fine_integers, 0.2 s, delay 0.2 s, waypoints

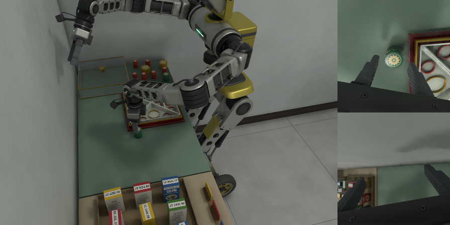R 659 31 1125, 50 40 -77, 10 -91 -41, 110. L 462 161 827, 0 0 -100, -40 -91 0, 54. Base. Camera 618 1032 1720, -24 -69 -68, -94 33 0
65853,3103,112511,-26103,266,-7368,11000,46242,16111,82710,-30711,6492,-33,5450,0,0,0

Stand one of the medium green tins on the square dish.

65899,3193,112491,-26103,269,-7361,11000,46228,16085,80205,-30682,6555,-86,5450,-50,-1,-1
